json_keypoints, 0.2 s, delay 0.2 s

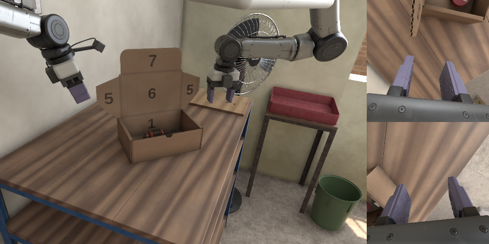R 223 -229 963, 0 0 -100, -49 -87 0, 59. L 364 201 1024, -9 -33 -94, -96 28 0, 43. Base. Camera -322 477 1329, 63 -62 -47, -67 -74 8
{"right": {"points": [223.0, -229.2, 1082.8, 242.2, -194.3, 962.9, 203.5, -263.2, 962.7]}, "left": {"points": [374.8, 240.7, 1137.0, 333.6, 209.9, 1024.2, 393.6, 192.4, 1024.4]}, "base": [0.0, 0.0, 0.000]}

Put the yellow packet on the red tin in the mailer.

{"right": {"points": [328.1, -283.7, 1079.8, 350.9, -251.1, 959.9, 306.1, -316.1, 959.7]}, "left": {"points": [375.0, 241.2, 1137.1, 333.9, 210.5, 1024.2, 393.9, 193.0, 1024.4]}, "base": [-0.1, 0.1, 0.000]}
